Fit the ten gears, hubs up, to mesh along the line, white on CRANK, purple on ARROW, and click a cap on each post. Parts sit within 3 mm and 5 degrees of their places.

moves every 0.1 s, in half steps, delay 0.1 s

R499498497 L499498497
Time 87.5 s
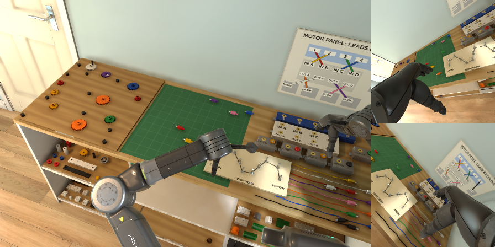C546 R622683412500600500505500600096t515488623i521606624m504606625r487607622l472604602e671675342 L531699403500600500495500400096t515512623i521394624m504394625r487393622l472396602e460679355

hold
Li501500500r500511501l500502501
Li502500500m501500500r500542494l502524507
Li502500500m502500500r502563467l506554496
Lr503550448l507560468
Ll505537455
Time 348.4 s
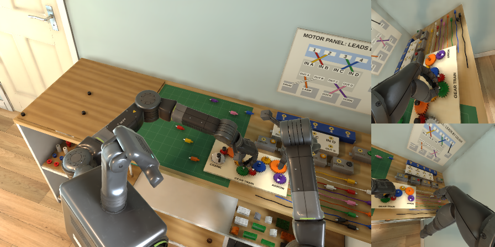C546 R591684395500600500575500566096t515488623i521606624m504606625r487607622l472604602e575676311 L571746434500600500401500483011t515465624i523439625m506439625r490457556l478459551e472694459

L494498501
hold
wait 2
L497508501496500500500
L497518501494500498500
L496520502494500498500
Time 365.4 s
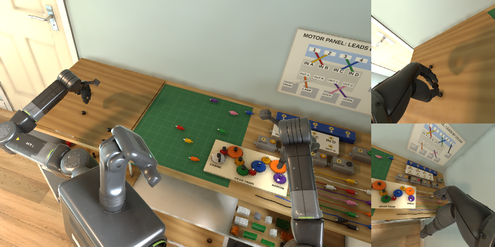C546 R591683395500600500575500566096t515488623i521606624m504606625r487607622l472604602e575676312 L399740517500600500502500400011t516466624i524440625m506440625r490458556l478458551e351710432

L624498491500532500500
L623498488500532500500
L620496486501530498500
L623496481501532498500
L623498478500532500500
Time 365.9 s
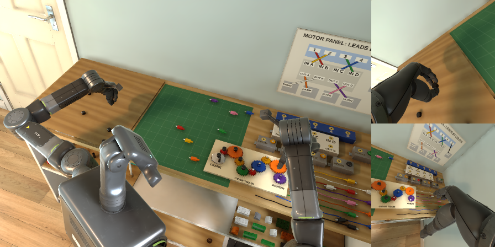C546 R591683395500600500575500566096t515488623i521606624m504606625r487607622l472604602e575676312 L429740515500600500475500403011t516466624i524440625m506440625r490458556l478458551e360705445

L622498475500532500500
L621496470500532500500
L620496467501532498500
L618496463501532498500
L614496461500532500500
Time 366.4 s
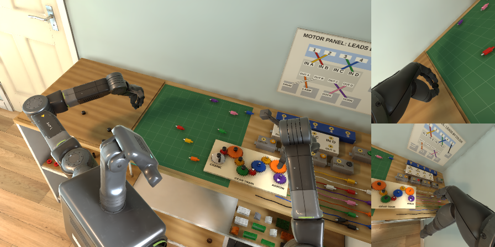C546 R591683395500600500575500566096t515488623i521606624m504606625r487607622l472604602e575676312 L459740508500600500450500413011t516466624i524440625m506440625r490458556l478458551e374701459

L615496457500532500500e568480545
L616496455501532498500e572476543
L615496449501530498500e575476538
L611496447500530500500t499493498i499502500r500499500e579484536
L611496445498530499500e584484532
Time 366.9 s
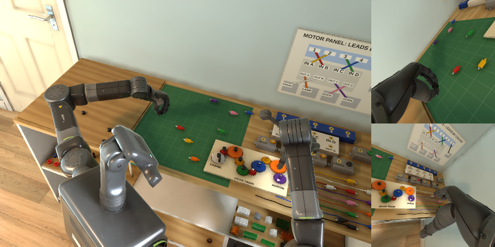C546 R591683395500600500575500566096t515488623i521606624m504606625r487607622l472604602e575676311 L487740498500600500429500429011t515466624i524440625m506440625r490457556l478458551e392696469

L608498441498530499500e587482527
L607496440501528498500
L604496436501528498500
L604498433501528498500
L603498430500528500500
